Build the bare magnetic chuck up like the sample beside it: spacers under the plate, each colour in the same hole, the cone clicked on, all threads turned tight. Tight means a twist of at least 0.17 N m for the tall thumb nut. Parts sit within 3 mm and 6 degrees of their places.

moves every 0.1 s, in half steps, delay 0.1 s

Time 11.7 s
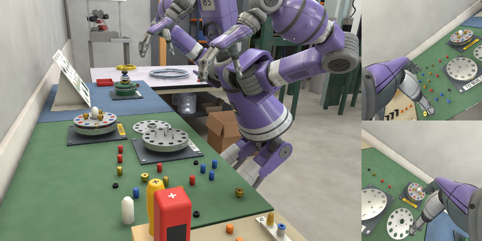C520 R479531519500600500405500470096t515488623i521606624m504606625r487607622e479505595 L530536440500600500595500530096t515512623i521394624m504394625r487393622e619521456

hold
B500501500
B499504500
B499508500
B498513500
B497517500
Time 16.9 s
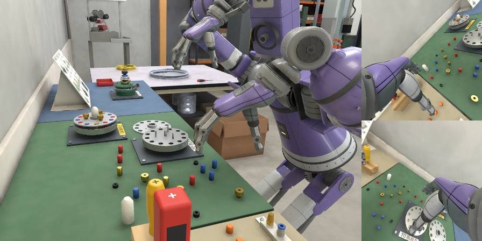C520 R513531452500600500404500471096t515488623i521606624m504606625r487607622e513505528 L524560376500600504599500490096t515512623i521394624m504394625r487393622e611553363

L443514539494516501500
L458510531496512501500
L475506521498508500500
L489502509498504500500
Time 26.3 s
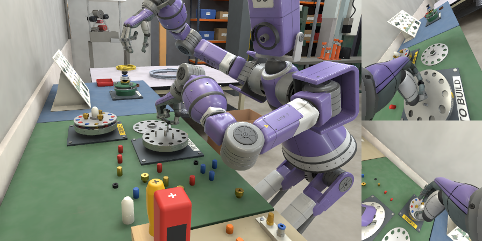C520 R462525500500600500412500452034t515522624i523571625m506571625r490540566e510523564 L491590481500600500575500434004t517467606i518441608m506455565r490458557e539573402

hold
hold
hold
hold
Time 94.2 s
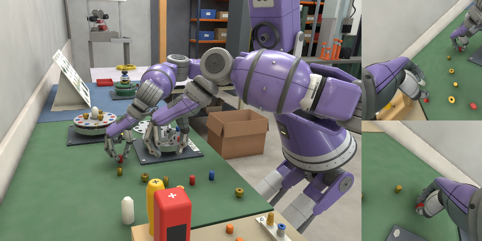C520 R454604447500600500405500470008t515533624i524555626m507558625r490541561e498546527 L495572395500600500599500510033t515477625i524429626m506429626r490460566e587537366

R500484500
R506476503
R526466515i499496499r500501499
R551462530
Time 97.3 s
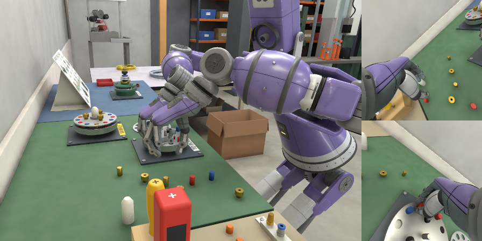C520 R478594462500600500405500470009t515533624i524555625m506558626r490543555e500537545 L495572395500600500599500510033t515477625i524429626m506429626r490460566e587537366

R500494500t500498500i500502500m500502500
R500478500t500498500i500503500m500502500
R497464496t500495500i500507500m500507500r500499502
R485470476500490500500t500491500i500512500m500511500r500499505
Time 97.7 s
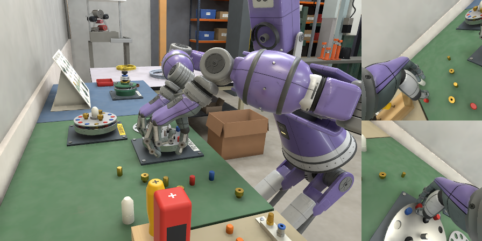C520 R478591462500600500404500471014t515531624i524558625m506560626r490543555e500536545 L495572395500600500599500510033t515477625i524429626m506429626r490460566e587537366

R473484454500480500500t500493500i500511500r500499506
R463502439500472500500t500496500r500499505
R458512430500470502500r500499505
R458518430500468502500r500499504
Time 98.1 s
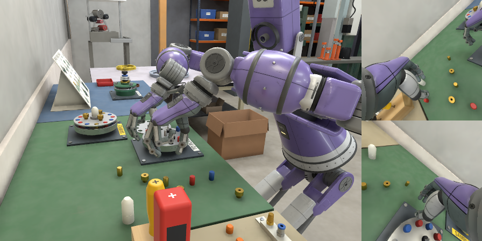C520 R473588454501600500409501459032t515523624i524570625m506571626r490542561e499535540 L495572395500600500599500510033t515477625i524429626m506429626r490460566e587537366

R460516431498468500500r500499503
R458518430498468500500
R458520432498470502500
R462524437498472502500
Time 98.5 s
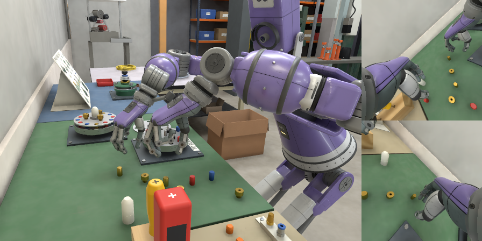C520 R463592437501600501423501437033t515523624i524570625m506571626r490540565e498540527 L495572395500600500599500510033t515477625i524429626m506429626r490460566e587537366

R468526448498476502500m501499499
R482520469500486502500
hold
hold
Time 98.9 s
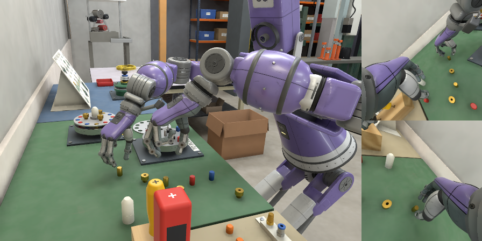C520 R457597427500600501432501426032t515523624i524570625m507570625r490540565e499546516 L495572395500600500599500510033t515477625i524429626m506429626r490460566e587537366

hold
R500500500
hold
hold
R498516500t500505500i500495500m500496500
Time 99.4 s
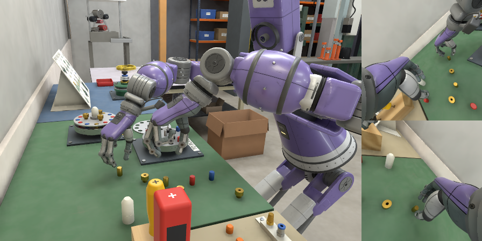C520 R458597427500600500432500426032t515523624i524570625m507570625r490540565e499546516 L495572395500600500599500510033t515477625i524429626m506429626r490460566e587537366

R498530498
R500532498t500505500i500495500m500496500
R500526500498500500500t500504500i500495500m500496500
R500518500t500504500i500495500m500496500
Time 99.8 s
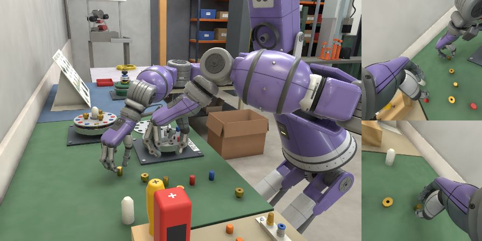C520 R457601427500600501432500426023t515528624i524566625m507566625r490540565e499549516 L495572395500600500599500510033t515477625i524429626m506429626r490460566e587537366

R500510500t500504500i500495500m500496500
Rt500504500i500494500m500495500
Rt500504500i500494500m500495500
Rt500505500i500494500m500495500
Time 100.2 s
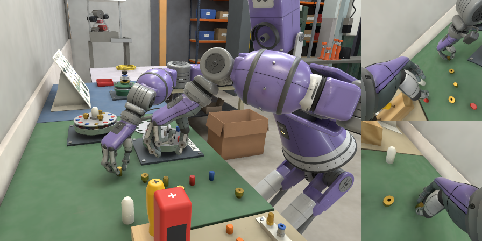C520 R457604427500600500432500426012t515533624i524559626m507560625r490540565e499550516 L495572395500600500599500510033t515477625i524429626m506429626r490460566e587537366

Rt500501500i500498500m499500500
Rt500506498i499498499m499499499
Rt501510497i499496498m499497498r500500497
Rt501508497i499497498
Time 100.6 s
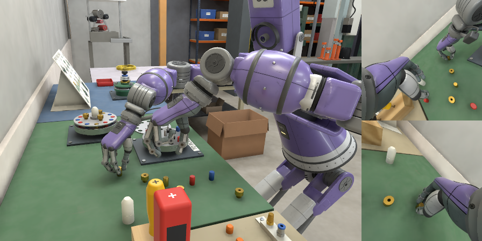C520 R457604427500600500432500426009t515534624i524557626m506559625r490540565e499550516 L495572395500600500599500510033t515477625i524429626m506429626r490460566e587537366

Rt500504499r500500497
R500498500r500500497
R500494500t500504499
R500484500r500501497
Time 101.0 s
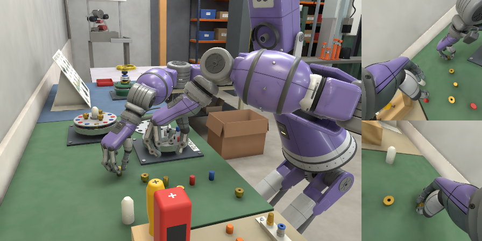C520 R457604427500600500432500426008t515534624i524556625m506559625r490540561e499550516 L495572395500600500599500510033t515477625i524429626m506429626r490460566e587537366

R505476505500498500500
R531468528500492500500
R560464554500484500500
R574462566500480500500t500506498r500501499
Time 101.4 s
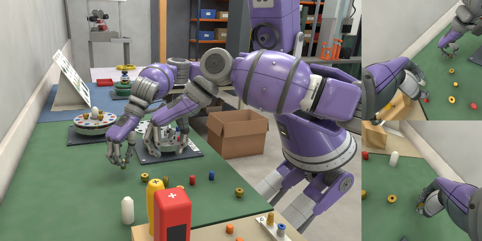C520 R462598431500600500435499424008t515534624i524556625m506559625r490541559e499547520 L495572394500600500599500510033t515477625i524429626m506429626r490460566e587537366

R578462566502478498500t500507498e501468589 Le500500500
R578462566502478498500i499497499r500501498
R578462566500478498500t500507498m500496498
R578462566500478498500r500501498
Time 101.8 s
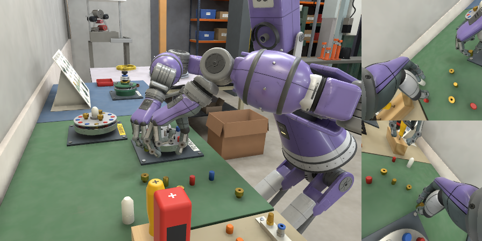C520 R476591443499600500446499416008t515535624i524556625m506559625r490542558e498541539 L495572395500600500599500510033t515477625i524429626m506429626r490460566e587537366

R575468564502480498500
R562498552502484498500
R546524536500488498500
R524526519500492496500
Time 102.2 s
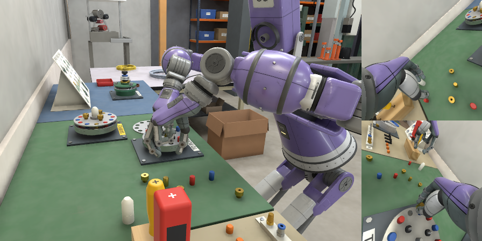C520 R493587457499600500459499409008t515535624i524556625m506559625r490543556e501539554 L495572395500600500599500510033t515477625i524429626m506429626r490460566e587537366

R507510507
hold
R500500500
hold
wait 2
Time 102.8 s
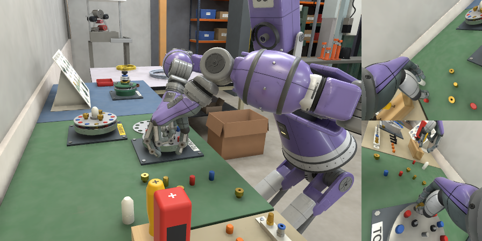C520 R495589459500600500462500408008t515535624i524556625m506559625r490543556e502541557 L495572395500600500599500510033t515477625i524429626m506429626r490460566e587537366

R502504500
R502510500
R502514500
R502516500
R500518500e500500502
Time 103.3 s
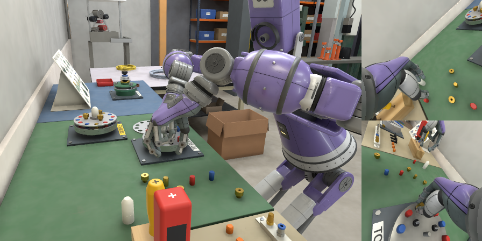C520 R495591459501600500462500408008t515535624i524556625m506559625r490543556e502542557 L495572395500600500599500510033t515477625i524429626m506429626r490460566e587537366

R500516500
R500508500
hold
hold
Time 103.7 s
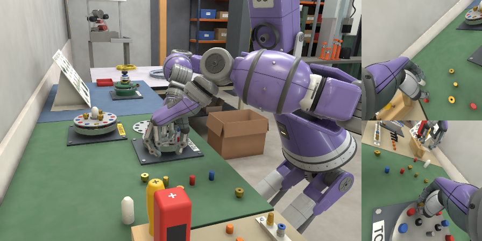C520 R495594459501600500462500408008t515535624i524556625m506559625r490543556e502543557 L495572395500600500599500510033t515477625i524429626m506429626r490460566e587537366

R500500500500502502500t500504499i500498500m500498500
Rt500501500i500499500m500499500
R500500500500502500500t500499500i500501500m500501500
R500496500t500498500i500502500m500502500
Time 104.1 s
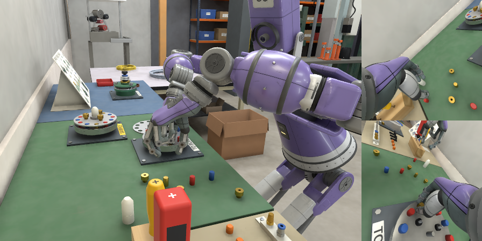C520 R495594459500600500461499408009t515534624i524556625m506559625r490543556e502543557 L495572395500600500599500510033t515477625i524429626m506429626r490460566e587537366

R500480500t500498500i500503500m500503500
R502462496t500497500i500503500m500503500
R519460480500508500500t500492500i500510500m500508500r500498504
R537468458500518500500t500492500i500511500m500508500r500499505
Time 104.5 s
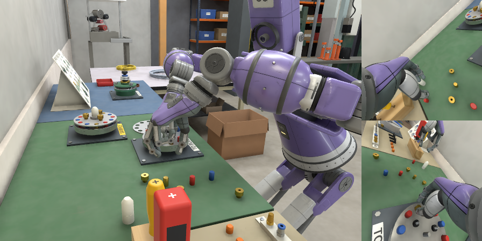C520 R495589458500600499460499409015t515531624i524560625m506563625r490543556e502541557 L495572395500600500599500510033t515477625i524429626m506429626r490460566e587537366

R550492440502524500500r500499505
R557512431500528500500r500499505
R564522425500532500500m501501500r500499505
R565522428500532500500r500499504e500486383
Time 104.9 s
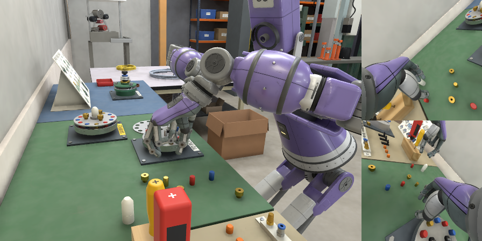C520 R507588445500600500443500418031t515524624i524570625m506570625r490541563e499536542 L495572395500600500599500510033t515477625i524429626m506429626r490460566e587537366

R565522428500530500500
R563524427500530502500
R557528433500528502500
R547530443498524500500
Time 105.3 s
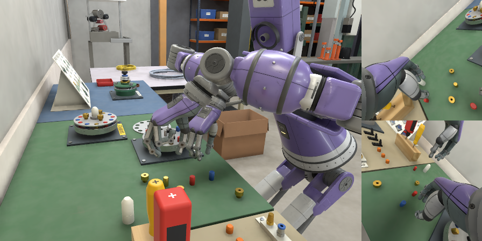C520 R520593430500600501426500432032t515524624i524570625m507570625r490541566e501535516 L495572395500600500599500510033t515477625i524429626m506429626r490460566e587537366

R531522466498514500500
hold
R500500500500500500500
hold
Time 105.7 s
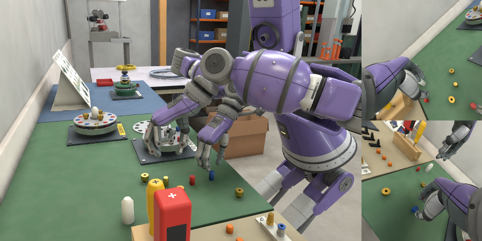C520 R525597424500600500420500439032t515524624i524570625m507570625r490541566e505537503 L495572395500600500599500510033t515477625i524429626m506429626r490460566e587537366

hold
hold
hold
R500516502t500503500i500497500m500497500
R502530500t500505500i500495500m500495500
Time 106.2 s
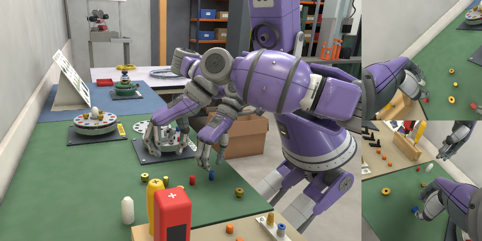C520 R526597424500600500421500439032t515524624i524570625m507570625r490541566e505537503 L495572395500600500599500510033t515477625i524429626m506429626r490460566e587537366

R502532500i500495500m500495500
R500526500t500505500i500495500m500495500
R500516500t500504500i500495500m500495500
R500508500t500504500i500495500m500495500
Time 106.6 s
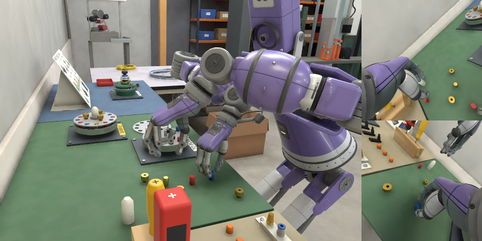C520 R526603424500600500421500439021t515529624i524565625m507565625r490541566e505540502 L495572395500600500599500510033t515477625i524429626m506429626r490460566e587537366

Rt500504500i500495500m500495500
R500502500t500504500i500495500m500495500
Rt500504500i500495500m500495500
Rt500499500i500494500m500500499
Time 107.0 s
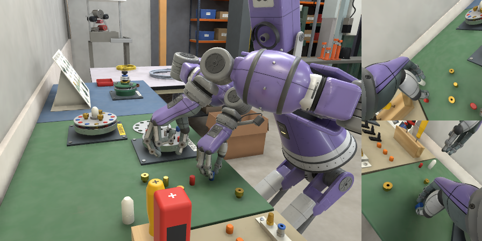C520 R526604424500600500421500439011t515533625i524559626m507559626r490541566e505541502 L495572395500600500599500510033t515477625i524429626m506429626r490460566e587537366

Rt500504499i499498499m500498499
Rt501509497i499498498m499496498r500500498
Ri499499499m499497499r500500497
Rt501508498i499497499m500497499
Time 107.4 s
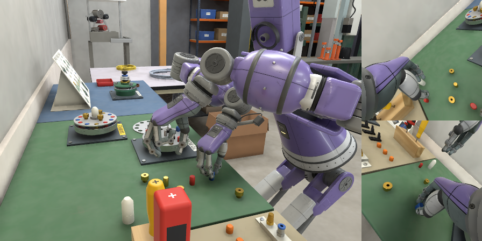C520 R526604424500600500421500439010t515532625i524556626m507558625r490541566e505541502 L495572395500600500599500510033t515477625i524429626m506429626r490460566e587537366

R500498500r500500497
R500494500t500506499m500496499r500500497
R500486500
R500472502r500501498
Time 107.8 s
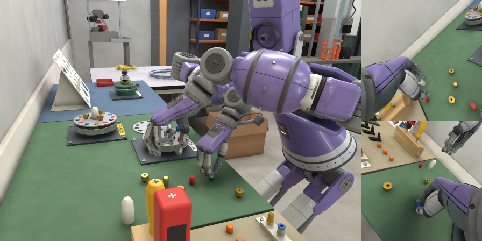C520 R526604424500600500421500439009t515534624i524558626m507558626r490541561e505541502 L495572395500600500599500510033t515477625i524429626m506429626r490460566e587537366

R491442511500502500500
R479418526500506500500
R460430549500516500500t501508498i499496499r500501499
R445460572500526500500i499495498r500501498
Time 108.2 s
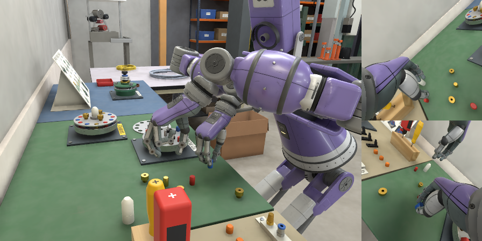C520 R523592427500600500419500441009t515534625i524557626m506558626r490542559e504534506 L495572395500600500599500510033t515477625i524429626m506429626r490460566e587537366

R433480584500530500500m500496498
R431488586502528500500t500509497r500500498
R433492586502528500500
R433492586502528500500r500501499
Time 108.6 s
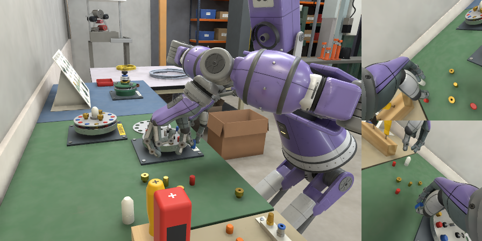C520 R510586443500600500409500458008t515534625i524557625m506557625r490543557e501531523 L495572395500600500599500510033t515477625i524429626m506429626r490460566e587537366

R433492586502528500500
R431492586500528500500e506496583
R433494586500528500500
R433492584502528500500
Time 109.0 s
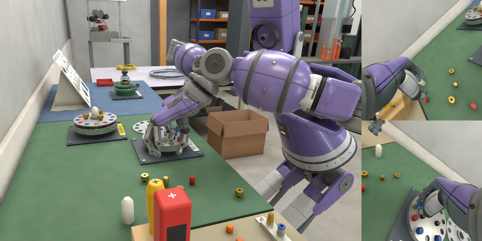C520 R496584462500600500403500477008t515534624i524557625m506558626r490543556e501531541 L495572395500600500599500510033t515477625i524429626m506429626r490460566e587537366

R431492586502528500500
R435498583500526500500
R450522564500522500500
R466542544502514500500
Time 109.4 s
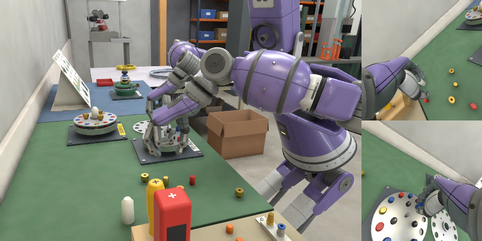C520 R481583480500600500400500498008t515534624i524557625m506558626r490543556e503533557 L495572395500600500599500510033t515477625i524429626m506429626r490460566e587537366

R483534520502506500500
hold
R500500500
hold
